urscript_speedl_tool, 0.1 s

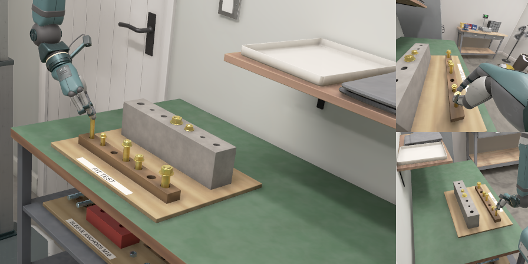R -206 553 1431, 53 84 8, 15 0 -99, 4, tips 16 31 124, 16 57 125, 6 43 73. Base. Camera 657, 4 37 93, 99 -11 0

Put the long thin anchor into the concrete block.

speedl(in_tool([0.000, 0.000, 0.000, 0.00, 0.00, 0.00]), a=5)
rq_move(255)
set_thumb([-0.005, 0.010, 0.006])
set_index([0.000, 0.000, 0.000])
set_middle([0.000, 0.000, 0.000])
set_base([0.000, 0.000, 0.00])
